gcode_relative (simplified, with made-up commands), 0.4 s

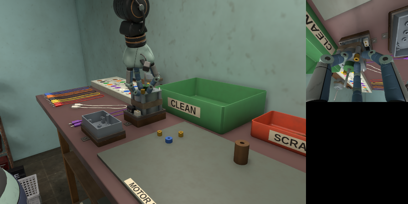R 459 143 123, 19 18 -97, -66 75 1, 26, tips 0 -21 147, 18 11 146, -18 11 146. Base. Camera 93 -427 300, 55 77 -31, 80 -59 -5

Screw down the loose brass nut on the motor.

G91 G1 X0.6 Y-0.1 Z-0.2 A-9.6 B-0.1 C38.9 S12.8
M100 (thumb) 0.0 8.3 0.0
M100 (index) -7.0 -4.3 0.7
M100 (middle) 5.5 -3.8 0.6
